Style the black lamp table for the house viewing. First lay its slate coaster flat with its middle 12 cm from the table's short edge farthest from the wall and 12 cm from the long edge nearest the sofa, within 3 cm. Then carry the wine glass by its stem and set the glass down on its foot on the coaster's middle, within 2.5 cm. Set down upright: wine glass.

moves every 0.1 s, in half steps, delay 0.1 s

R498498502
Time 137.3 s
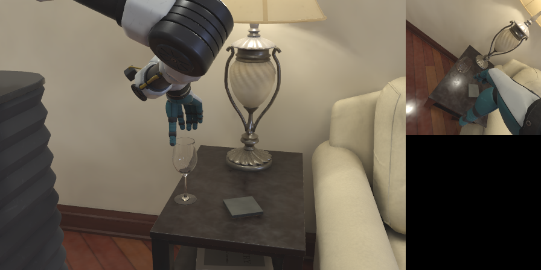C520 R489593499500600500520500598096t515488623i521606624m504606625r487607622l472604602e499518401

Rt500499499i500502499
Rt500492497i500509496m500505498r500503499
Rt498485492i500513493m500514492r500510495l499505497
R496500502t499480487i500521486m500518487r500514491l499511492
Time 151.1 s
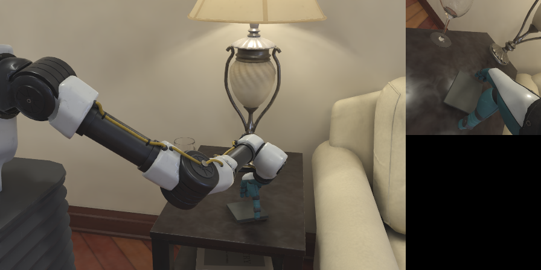C520 R539661527500600502474499597096t516481619i521613620m504614621r488614617l472610598e496597445

R490498503500488500500
R494500503500492500500t499500500
hold
hold
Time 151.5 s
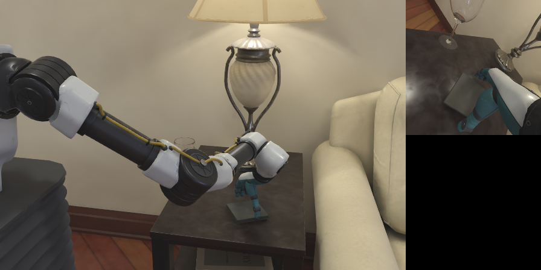C520 R537661528500600501467499594096t515480619i521614620m504615621r488615617l471612597e495598448

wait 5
R496498498
R494502501500498500500
R494506501500496500500
R496508500
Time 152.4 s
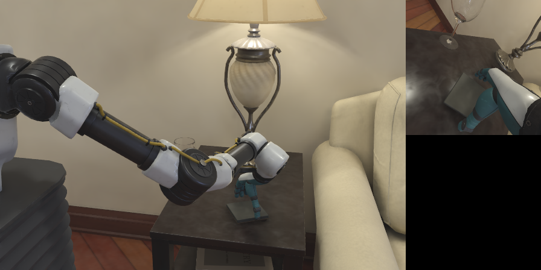C520 R537662529499600501466499594096t515480619i521614620m504615621r488615617l471612597e495598449

R498508498
R498508498
R498506498
R496506498
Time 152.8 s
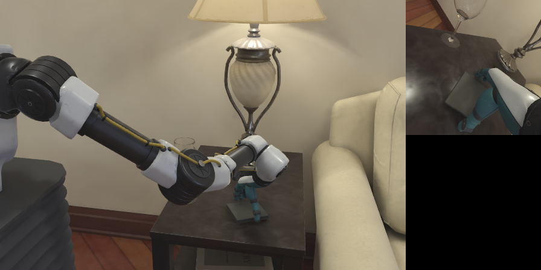C520 R537665529499600501465499594096t515480619i521614620m504615621r488615617l471612597e494599451

R496506498
R498508498
R498506498
R498496498
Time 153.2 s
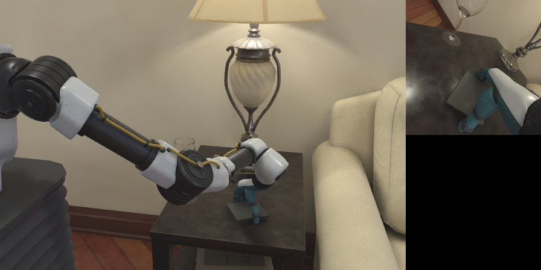C520 R537667529499600502465498594096t515480619i521614620m504615621r488615617l471612597e493600452

hold
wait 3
Rm500499500
Rt500503502i500495503m500495502r500498502l500497502
R498494498t500512505i500487505m500487504r500489505l501490507
